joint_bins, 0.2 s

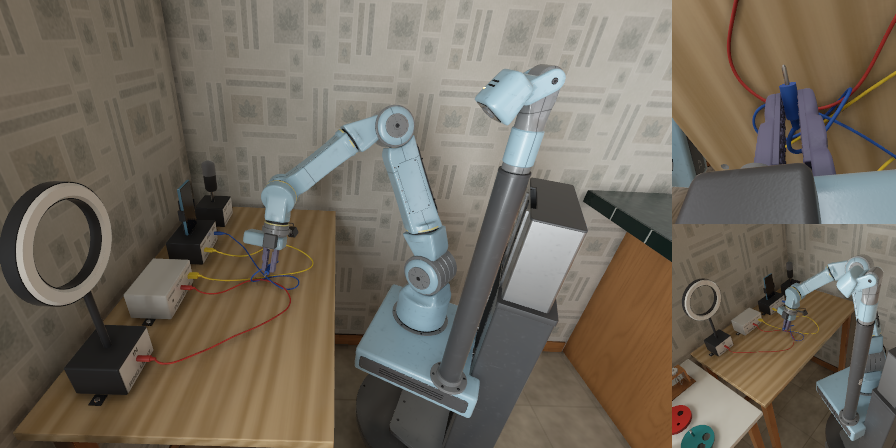R joints 17 22 54 114 -11 50 -87, 426 247 92, -5 36 -93, 97 25 4, 10. Torso joints 350. Base. Camera -25 825 631, 37 -79 -49, -89 -45 5

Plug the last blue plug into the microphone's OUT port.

134 128 116 119 128 130 138 0 128 128 128 128
